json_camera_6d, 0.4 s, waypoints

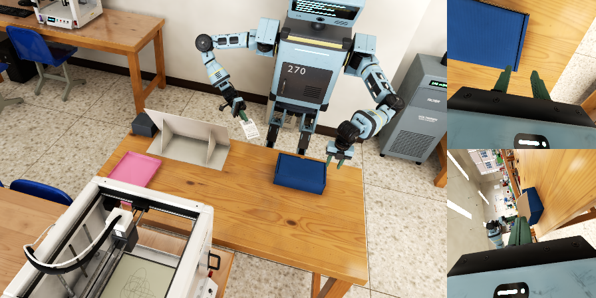R 120 -156 1722, 42 76 -49, -15 59 79, 0. L 510 74 1484, -7 72 69, 96 23 -14, 40. Base. Camera 1219, 6 -72 -69
{"right": {"position": [0.120, -0.156, 1.722], "rotation": [-0.892, 0.259, -0.370, -0.154, 0.594, 0.789], "gripper": 0.000}, "left": {"position": [0.510, 0.074, 1.484], "rotation": [0.264, -0.658, 0.706, 0.962, 0.232, -0.144], "gripper": 0.040}, "base": [0.000, 0.000, 0.000]}

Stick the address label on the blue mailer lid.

{"right": {"position": [0.246, -0.083, 1.652], "rotation": [-0.967, 0.115, -0.226, -0.116, 0.591, 0.798], "gripper": 0.001}, "left": {"position": [0.510, 0.074, 1.484], "rotation": [0.264, -0.658, 0.705, 0.962, 0.232, -0.143], "gripper": 0.040}, "base": [0.000, 0.000, 0.000]}
